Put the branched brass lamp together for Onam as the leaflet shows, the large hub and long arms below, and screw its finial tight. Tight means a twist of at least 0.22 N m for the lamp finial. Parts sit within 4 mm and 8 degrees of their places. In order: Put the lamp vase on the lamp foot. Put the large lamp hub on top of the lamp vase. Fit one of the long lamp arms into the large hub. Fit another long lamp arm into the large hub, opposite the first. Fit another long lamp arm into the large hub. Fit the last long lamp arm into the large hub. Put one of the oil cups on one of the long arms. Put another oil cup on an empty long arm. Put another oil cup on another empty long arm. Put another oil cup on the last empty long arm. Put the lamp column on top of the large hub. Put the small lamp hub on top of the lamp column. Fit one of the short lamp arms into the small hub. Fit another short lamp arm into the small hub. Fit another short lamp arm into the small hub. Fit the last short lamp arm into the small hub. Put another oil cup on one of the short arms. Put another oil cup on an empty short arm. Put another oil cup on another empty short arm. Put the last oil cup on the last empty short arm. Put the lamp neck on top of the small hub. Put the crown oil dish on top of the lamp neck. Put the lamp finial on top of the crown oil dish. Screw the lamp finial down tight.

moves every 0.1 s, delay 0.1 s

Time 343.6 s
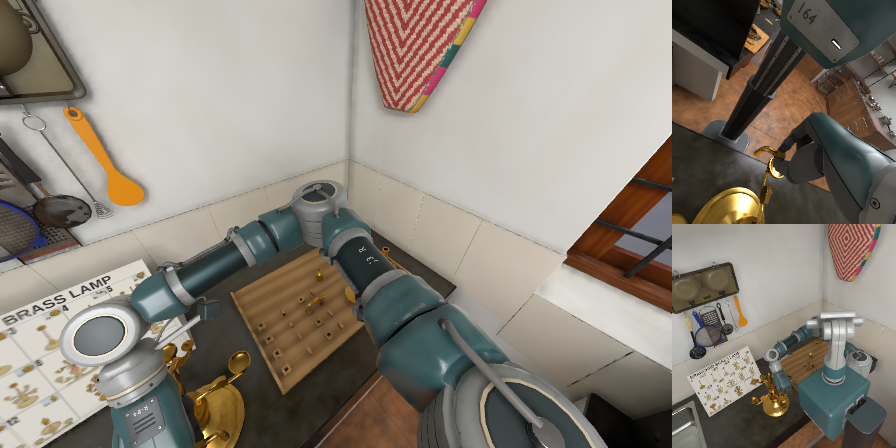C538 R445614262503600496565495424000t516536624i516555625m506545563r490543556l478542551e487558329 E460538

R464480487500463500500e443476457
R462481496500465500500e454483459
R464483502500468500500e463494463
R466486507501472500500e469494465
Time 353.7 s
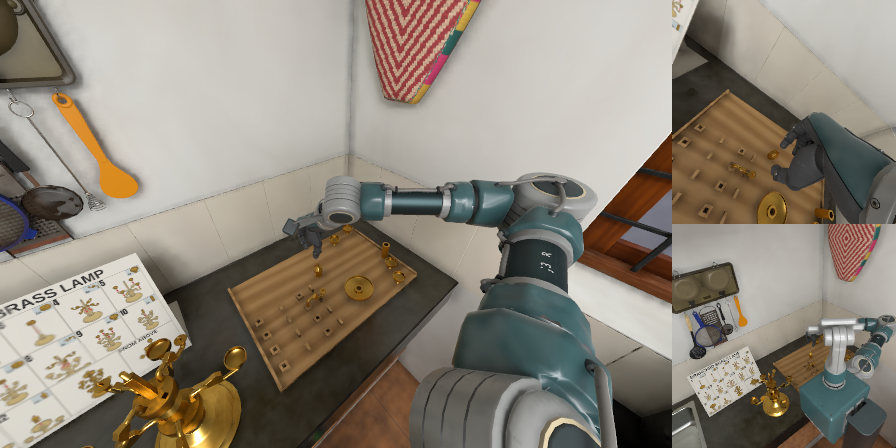C538 R483604356500600499438501578016t515525624i515569626m506543574r490540566l479539560e580549323 E460538

R499522498e500523499
R500522498e501525499
R500522499e501525499
R500522499e501525499
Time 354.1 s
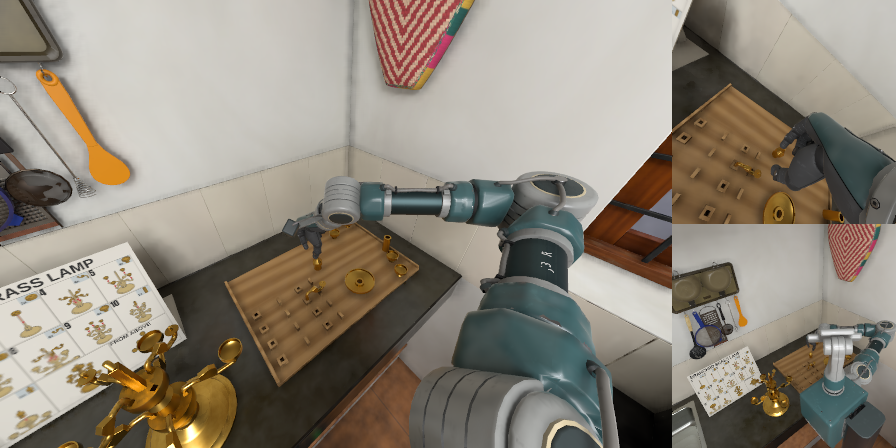C538 R483604356500600499438501578016t515525624i515569626m506543574r490540566l479539560e580549323 E460538

R500522498e501525499
R500522498e501525499
R500523498e501524499
R500522498e501524499
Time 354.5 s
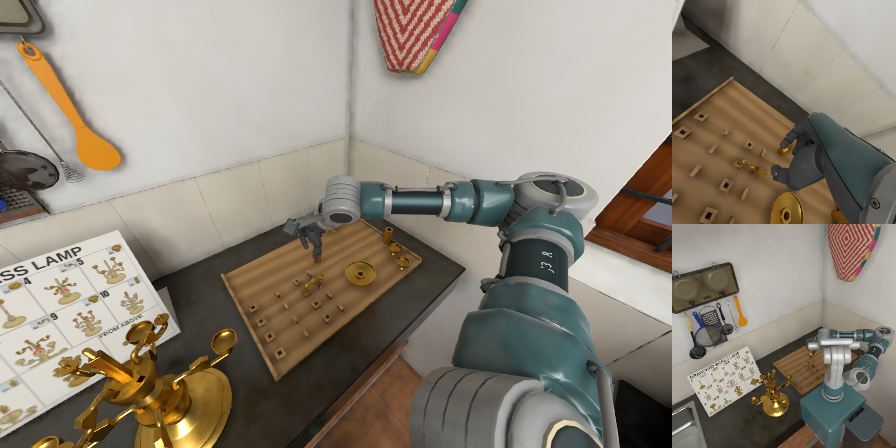C538 R483604356500600499438501578016t515525624i515569626m506543574r490540566l479539560e580549323 E460538

R499519498e500523499
R499514499e500523500
R500508499
hold
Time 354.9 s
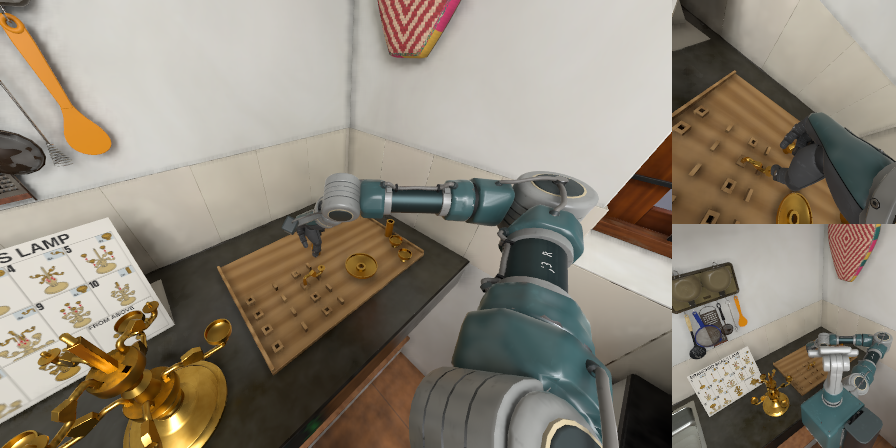C538 R483602357500600499438501578016t515525624i515569626m506543574r490540566l479539560e580549323 E460538

hold
hold
hold
E504502
E524510
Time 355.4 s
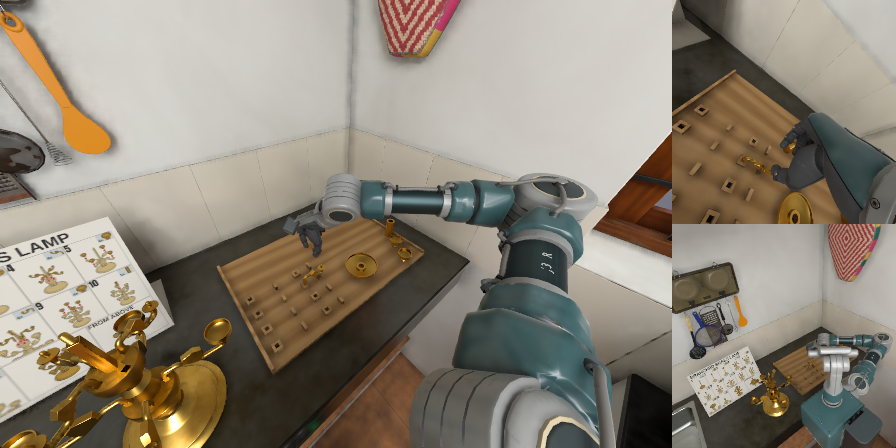C538 R483603357500600499438501578016t515525624i515569626m506543574r490540566l479539560e581550323 E460538

E555522
E586534
R499499498 E602541
E597539
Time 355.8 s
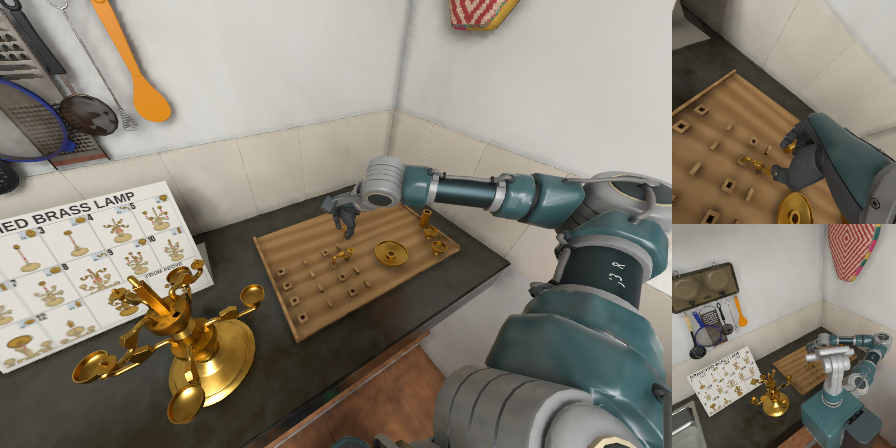C544 R519601357499600499461501592016t515525624i515569626m506543574r490540566l479539560e603548298 E476544

E570529
hold
hold
hold
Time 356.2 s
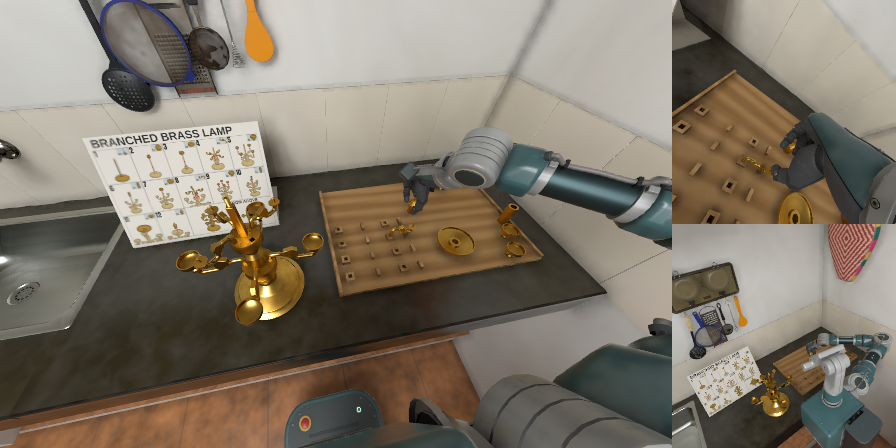C550 R548599351499600499484501599016t515525624i515569626m506543574r490540566l479539560e617546273 E490550

hold
hold
hold
R499514499
R499529499
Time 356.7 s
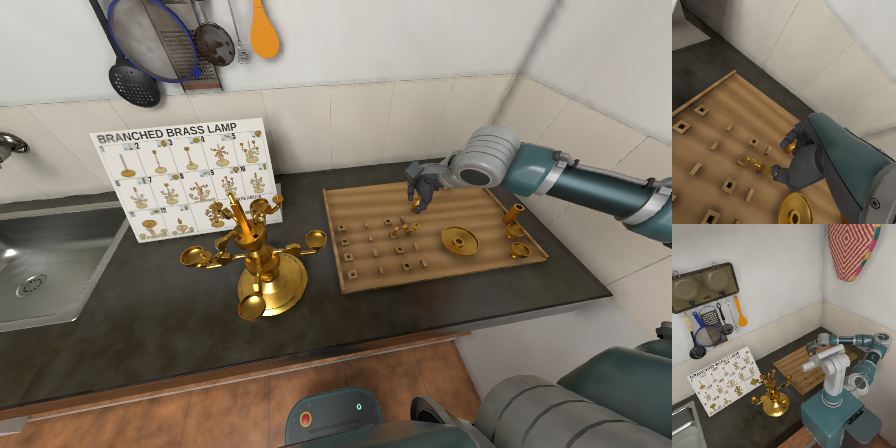C550 R549599350499600499485501599016t515525624i515569626m506543574r490540566l479539560e617546273 E490550

R499539498500501499500
R499537499
R499527498
R500515498
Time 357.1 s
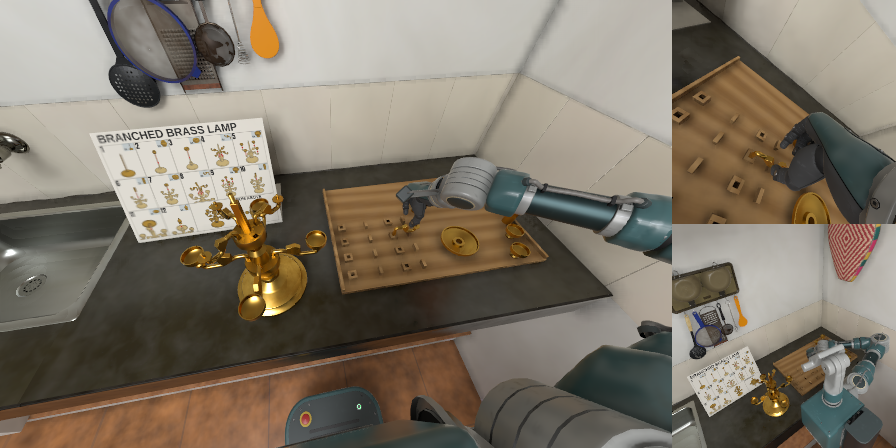C550 R549615350500600499486501599016t515525624i515569626m506543574r490540566l479539560e616548275 E490550

hold
hold
hold
R499506500t500503500i500496499
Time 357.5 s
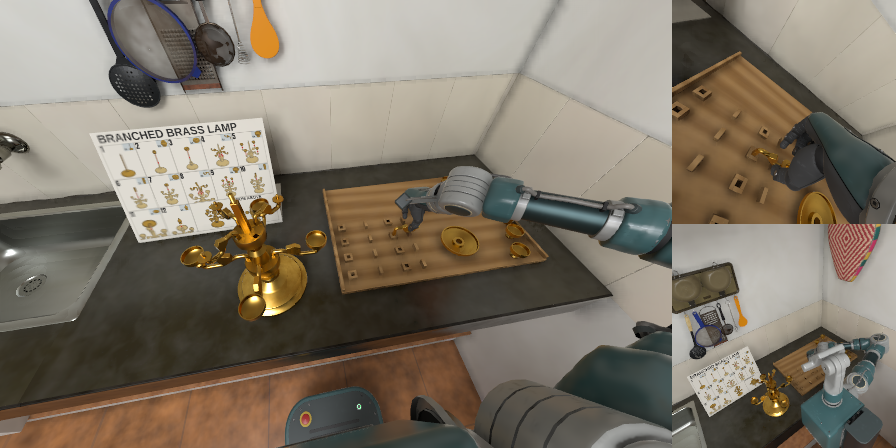C550 R549616350500600499486501599016t515525624i515569626m506543574r490540566l479539560e616549275 E490550

R499512500501499501500t500505500i500493500
R499516500t500505500i500494500
R500514499t500504500i500495500
R499509498t500504500i500494500
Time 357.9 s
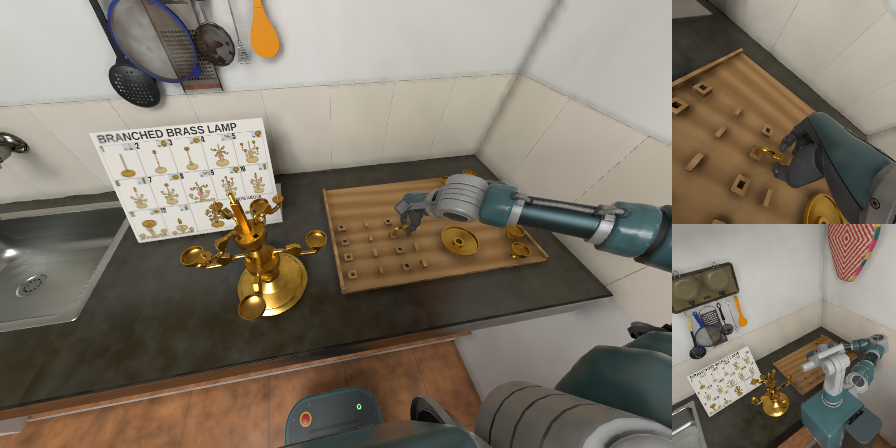C550 R549621350499600500485500599008t515530624i515563626m506543574r490540566l479539560e616549275 E490550

Rt500504500i501494500
Rt500504500i501494500
R499499499t500504500i501493500
Rt500502500i500497500
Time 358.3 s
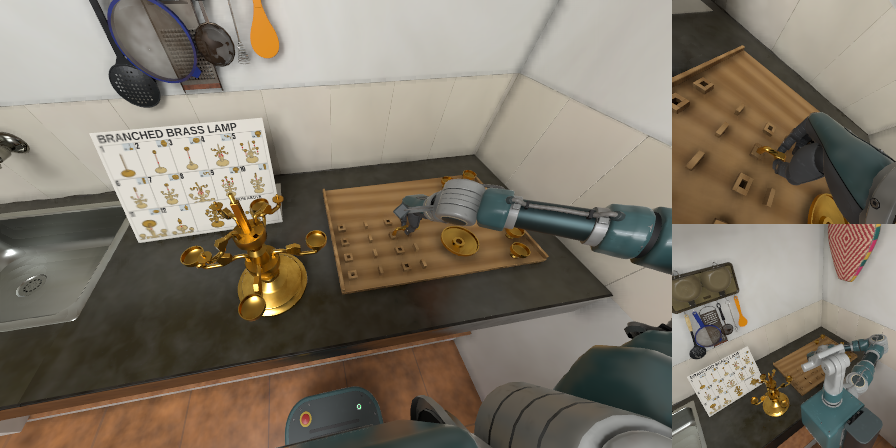C550 R549623350499600500485500599001t515533625i516557626m506543574r490540566l479539560e616550276 E490550

Rt501506498i501493497
Rt501512496i502488495m500500497r500500497l500500498
Rt502517494i503483493l501500497
Ri503484493m500500497
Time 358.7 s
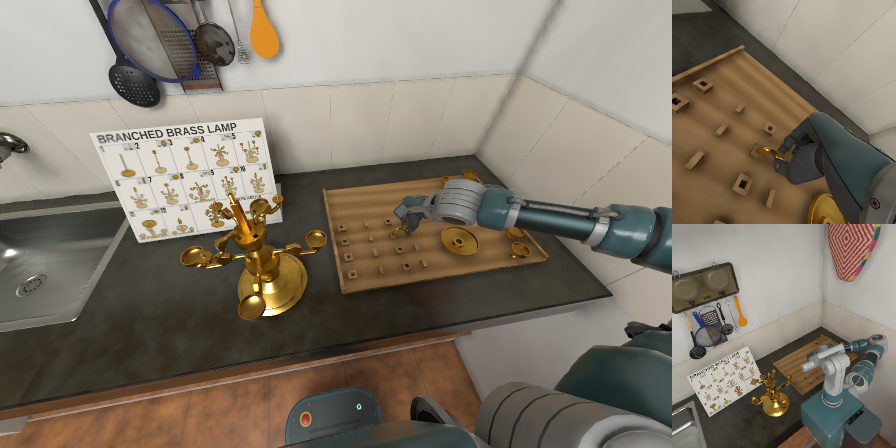C550 R549623350499600500485500599000t515535624i516555626m506543572r491540564l479539558e616550276 E490550

Rt501516494i503483493m500500497r500500497l501501497
Rm500500497
Rm500500497r500500497l500500498
Rm500500497r499500497l500500498
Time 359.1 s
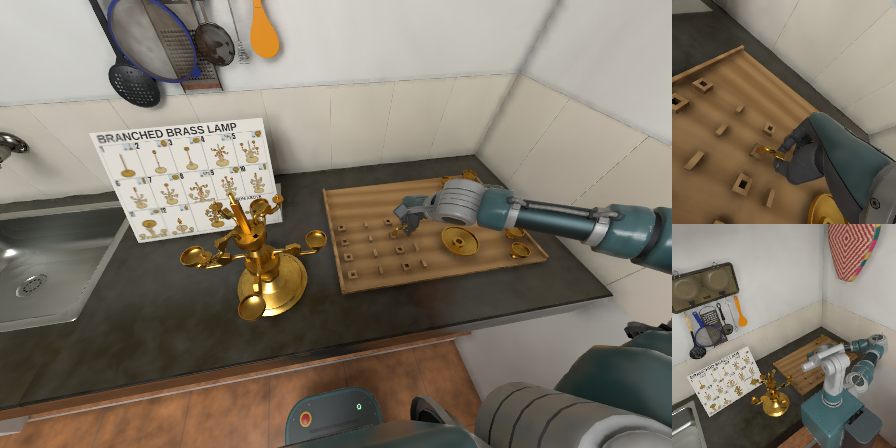C550 R549623350499600500485500599000t515535624i516555626m506543568r491540561l479540555e616550276 E490550

R499495499
R499487499m500500497r500501497l500501498
R498472498500502500500
R496456496500504500500
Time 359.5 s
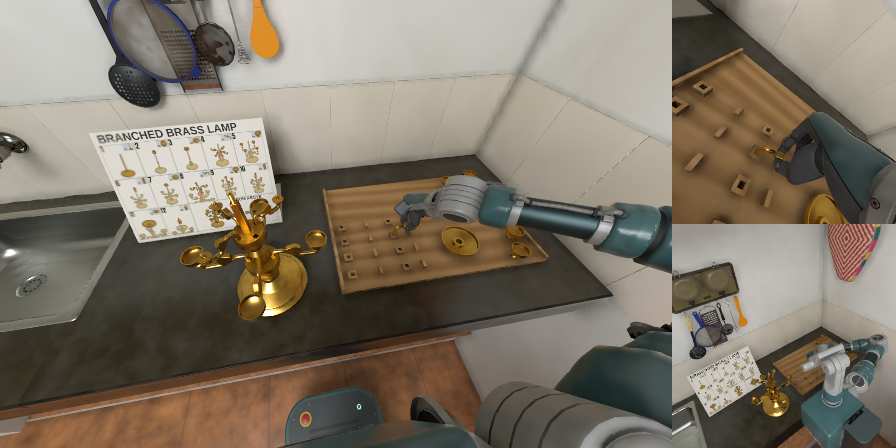C550 R549619350499600500485500599000t515535624i516555626m507544566r490540558l479540553e616550275 E490550

R490443493500507500500m500501498r499501499l500501499
R482437489500510499500
R472438483500513499500e490477517
R463443478501514499500t502516495m500501499r500501499l500501499e482468525
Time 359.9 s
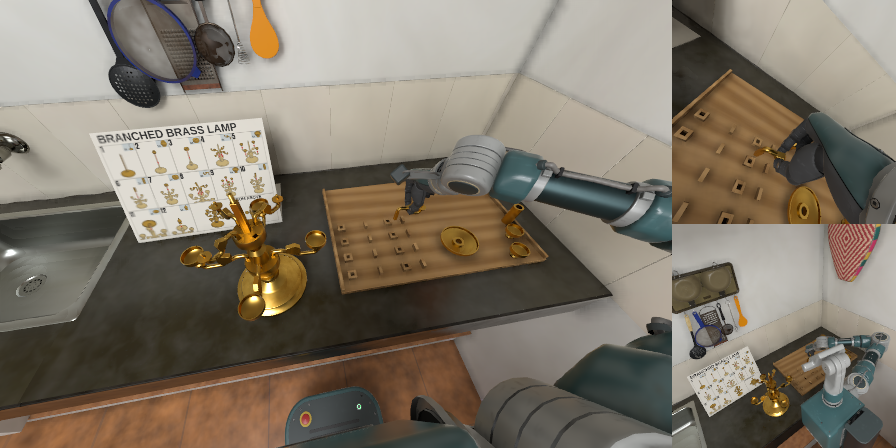C550 R544597348499600500496500600000t515535624i516555626m507545564r490541557l478541552e616546275 E490550

R456451472501514499500e474462531
R450459468500515499500e464456537
R445466466500515500500e453452539
R442471465500515499500e442450539
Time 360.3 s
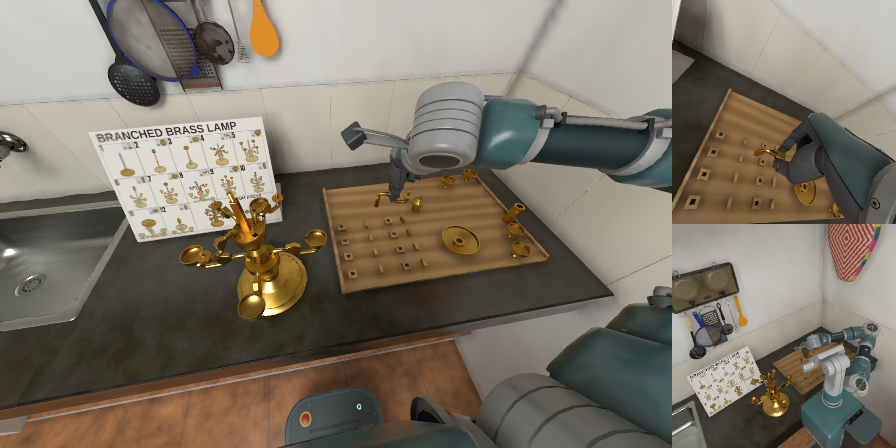C550 R524576335500600502519498598000t515535624i516555626m507545563r490542556l478542551e600525291 E490550

R442474464501515499500e434450533
R442474464501516499500e427450524
R442474464500515500500e424445508
R442475463500515500500e422440490
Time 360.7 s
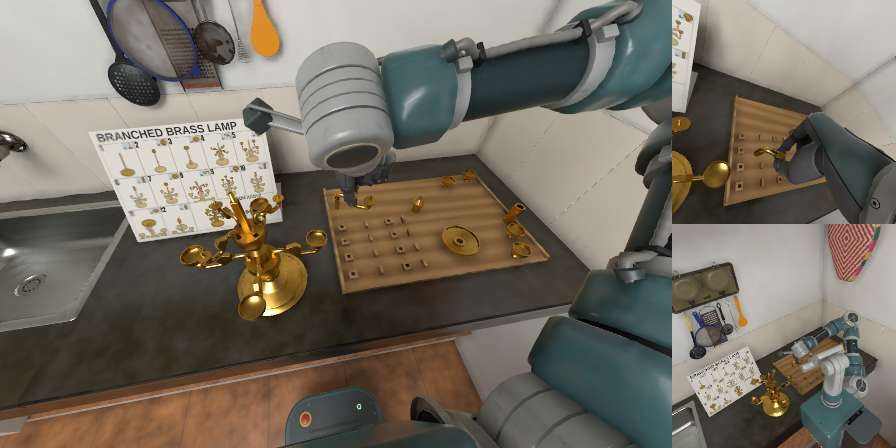C550 R501565321501600503539497592000t515535624i516555626m507545563r490542556l478542551e572504301 E490550

R443477464500514499500e424448482
R446480465500513499500e429458474
R453489471500511500500e439472476
R463503477500509500500e450486485
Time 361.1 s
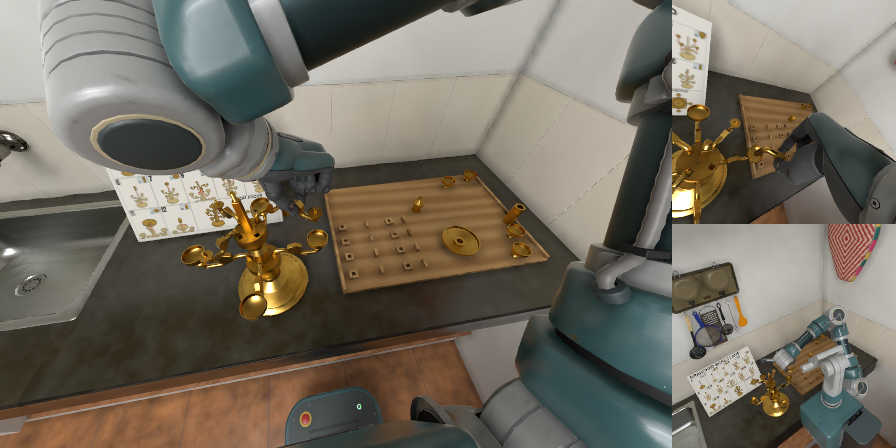C550 R482558309503600503554496584000t515535624i516555626m507545563r490542556l478542551e549489295 E490550

R473515487500506500500
R481521498500504500500
R487519505
R490512506
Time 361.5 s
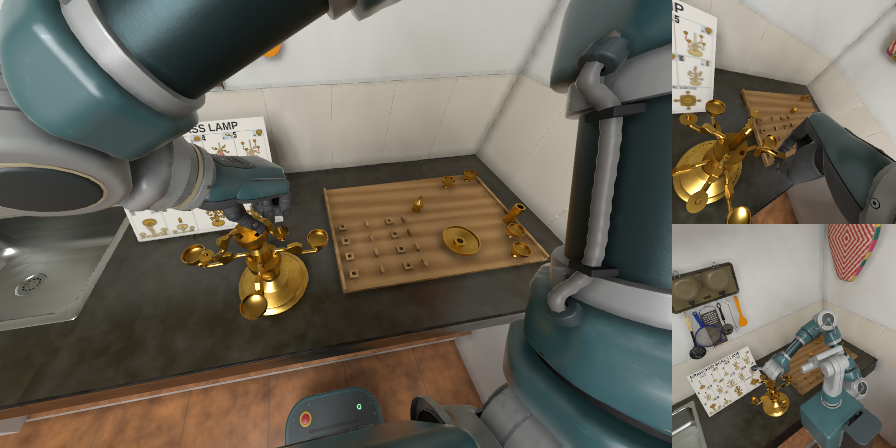C550 R472564306504600503561495579000t515535624i516555626m507545563r490542556l478542551e530487292 E490550

R493506504
R496502501
R498501500
hold
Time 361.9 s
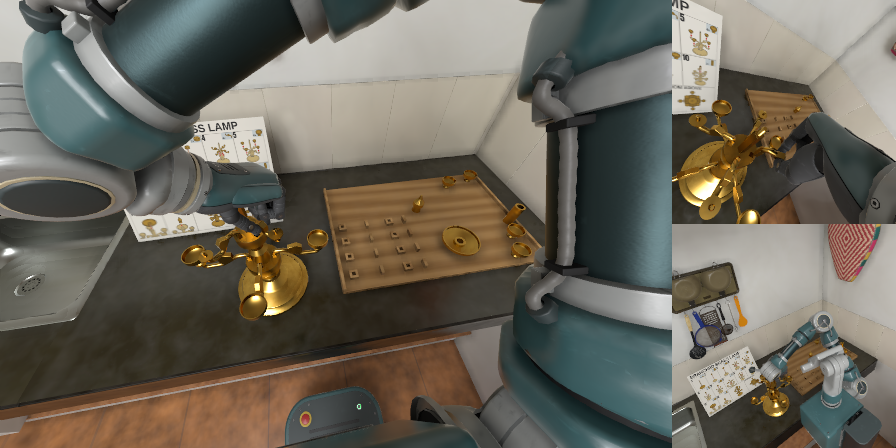C550 R470566307503600503561495579000t515535624i516555626m507545563r490542556l478542551e528488293 E490550

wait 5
R500500498
hold
hold
hold
R498503499498501500500
R498507499497501500500
